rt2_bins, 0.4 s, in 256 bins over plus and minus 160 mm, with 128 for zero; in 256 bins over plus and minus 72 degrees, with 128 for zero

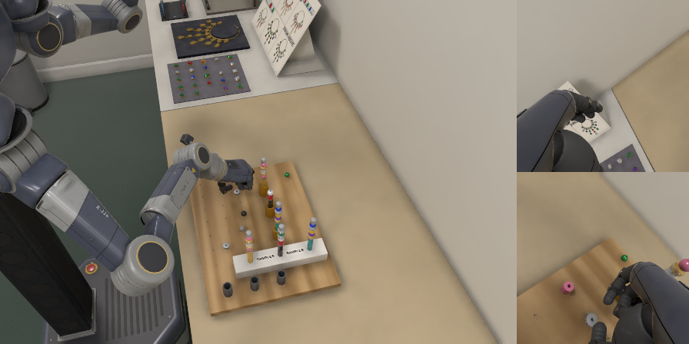R 499 -42 46, 2 4 -100, 95 32 3, 13, tips 17 27 106, 17 67 108, 7 44 74, -10 40 66, -21 39 59. L 505 339 417, 0 0 -100, -100 0 0, 96, tips 15 12 123, 21 -106 124, 4 -106 125, -13 -107 122, -28 -104 102. Base. Camera 390 -814 974, 15 65 -74, 97 -23 -1

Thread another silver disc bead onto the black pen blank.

0 129 128 121 128 128 127 220 128 128 128 128 128 128 128 128 128 128 128 128 128 128 128 128 128 128 128 128 128 0 128 128 128 128 128 128 128 128 128 128 128 128 128 128 128 128 128 128
